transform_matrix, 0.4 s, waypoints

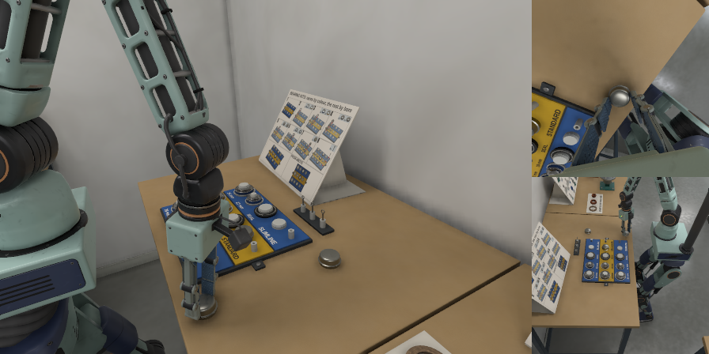R 254 -145 20, -10 10 -99, -71 -70 0, 43. Base. Camera 188 -591 435, 39 83 -40, 89 -45 -6
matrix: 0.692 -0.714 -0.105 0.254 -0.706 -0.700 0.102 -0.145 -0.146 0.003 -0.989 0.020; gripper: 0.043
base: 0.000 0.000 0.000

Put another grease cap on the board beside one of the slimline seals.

matrix: 0.693 -0.714 -0.105 0.257 -0.706 -0.701 0.101 -0.136 -0.145 0.004 -0.989 0.051; gripper: 0.034
